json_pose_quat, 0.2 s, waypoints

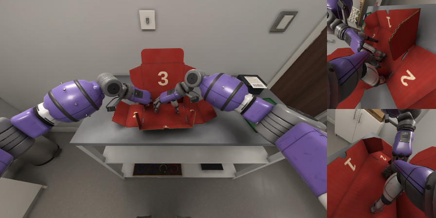R 547 -15 15, 1 3 -100, 9 100 3, 95, tips 13 -10 123, 21 102 125, 5 99 125, -13 103 121. L 585 105 30, 51 9 -86, -2 100 9, 0, tips 13 -41 123, 21 -54 126, 3 -52 124, -12 -50 120. Base. Head 0 48. Camera 174 0 444, 67 0 -74, 0 -100 0
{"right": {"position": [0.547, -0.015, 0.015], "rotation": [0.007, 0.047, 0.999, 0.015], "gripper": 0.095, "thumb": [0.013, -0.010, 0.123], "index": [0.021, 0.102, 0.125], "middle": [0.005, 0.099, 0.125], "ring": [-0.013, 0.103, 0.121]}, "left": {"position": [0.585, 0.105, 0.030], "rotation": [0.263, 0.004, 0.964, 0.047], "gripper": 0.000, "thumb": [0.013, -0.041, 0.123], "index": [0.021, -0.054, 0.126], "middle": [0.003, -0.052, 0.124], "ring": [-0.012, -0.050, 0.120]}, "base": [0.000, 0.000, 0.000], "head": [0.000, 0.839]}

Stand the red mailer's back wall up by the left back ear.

{"right": {"position": [0.548, -0.020, -0.002], "rotation": [-0.002, 0.051, 0.999, 0.002], "gripper": 0.080, "thumb": [0.013, -0.003, 0.125], "middle": [0.001, 0.094, 0.127]}, "left": {"position": [0.585, 0.105, 0.002], "rotation": [0.251, 0.007, 0.966, 0.052], "thumb": [0.020, -0.073, 0.106], "index": [0.020, -0.033, 0.115], "middle": [0.004, -0.044, 0.120], "ring": [-0.012, -0.049, 0.120]}}
